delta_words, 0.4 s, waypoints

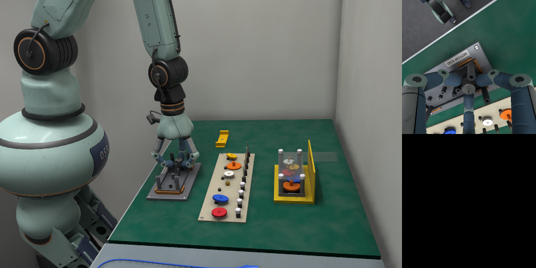R -96 451 890, 0 100 0, 95 0 33, 26, tips 0 -22 132, 18 10 133, -18 10 132. Base. Camera 475, -3 38 92, 100 8 0

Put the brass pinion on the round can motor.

R up 4 open 2t500501500i501501500m499501500 B500500500
